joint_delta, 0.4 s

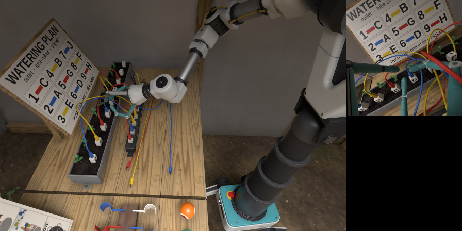R joints 38 51 -82 94 -26 -56 -101, 692 -307 163, 89 -20 -40, -45 -42 -79, 27, tips 0 -20 167, 17 10 167, -17 10 167. Torso joints 528. Base. Camera 473 331 786, -8 -65 -76, -99 11 1

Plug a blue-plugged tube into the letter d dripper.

R511546518606496442469500t500500500i500500500m500500500 B500500500
